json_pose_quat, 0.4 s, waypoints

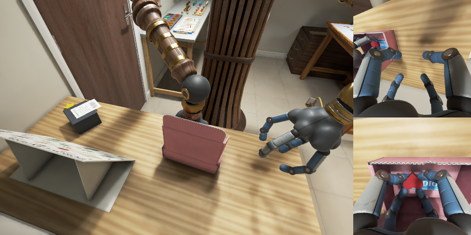R 773 -125 833, -1 -5 -100, 77 64 -4, 40, tips 0 -31 178, 35 -1 178, -1 29 178, -30 -1 178. L 808 159 955, 7 -36 -93, -57 75 -33, 82, tips 0 51 179, 51 0 178, 0 -51 178, -51 0 179. Base. Camera 1153 -66 1396, -66 -18 -73, -26 96 0
{"right": {"position": [0.773, -0.125, 0.833], "rotation": [0.006, 0.424, 0.905, -0.023], "gripper": 0.040, "thumb": [0.000, -0.031, 0.178], "index": [0.035, -0.001, 0.178], "middle": [-0.001, 0.029, 0.178], "ring": [-0.030, -0.001, 0.178]}, "left": {"position": [0.808, 0.159, 0.955], "rotation": [0.024, 0.298, -0.936, 0.187], "gripper": 0.082, "thumb": [0.000, 0.051, 0.179], "index": [0.051, 0.000, 0.178], "middle": [0.000, -0.051, 0.178], "ring": [-0.051, 0.000, 0.179]}, "base": [0.000, 0.000, 0.000]}

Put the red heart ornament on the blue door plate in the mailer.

{"right": {"position": [0.773, -0.125, 0.832], "rotation": [0.007, 0.425, 0.905, -0.025], "gripper": 0.047, "thumb": [0.000, -0.034, 0.178], "index": [0.039, -0.001, 0.178], "middle": [0.000, 0.033, 0.178], "ring": [-0.034, -0.001, 0.177]}, "left": {"rotation": [0.024, 0.298, -0.936, 0.186], "gripper": 0.083, "thumb": [0.000, 0.050, 0.179], "index": [0.051, 0.001, 0.179], "ring": [-0.051, -0.001, 0.179]}}
